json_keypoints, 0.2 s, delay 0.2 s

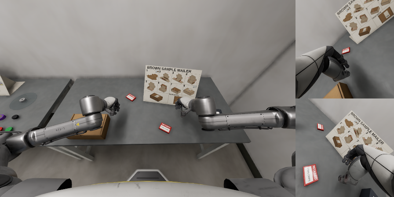R 499 -204 155, 0 0 -100, 98 21 0, 45, tips 14 20 134, 24 81 135, 7 81 135, -12 82 132. L 500 206 153, 0 0 -100, -98 21 0, 8, tips 17 -39 134, 25 -63 136, 6 -63 135, -11 -64 131. Base. Head 0 50. Camera 131 1 722, 64 0 -77, 0 -100 0
{"right": {"points": [498.3, -204.0, 275.4, 467.1, -211.0, 155.3, 530.2, -197.3, 155.5], "thumb": [13.6, 20.4, 134.0], "index": [24.4, 81.3, 135.4], "middle": [6.5, 81.2, 135.5], "ring": [-11.5, 81.5, 131.8]}, "left": {"points": [500.0, 206.5, 273.3, 486.2, 209.2, 153.3, 513.7, 203.4, 153.3], "thumb": [16.6, -38.6, 134.3], "index": [25.1, -63.0, 135.8], "middle": [6.5, -62.9, 135.4], "ring": [-10.9, -63.6, 131.0]}, "base": [0.0, 0.0, 0.000], "head": [0.001, 0.872]}

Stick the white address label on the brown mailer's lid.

{"right": {"points": [430.0, -275.7, 248.9, 437.9, -279.8, 124.9, 498.8, -272.9, 145.5], "thumb": [13.5, 20.7, 134.0], "middle": [6.5, 81.7, 135.5], "ring": [-11.5, 82.2, 131.8]}, "left": {"points": [500.3, 205.8, 273.5, 486.3, 208.6, 153.5, 514.0, 202.7, 153.5], "thumb": [16.1, -38.6, 134.3], "index": [25.2, -63.4, 135.1], "middle": [6.5, -63.1, 135.5]}, "base": [0.2, -0.1, 0.000]}
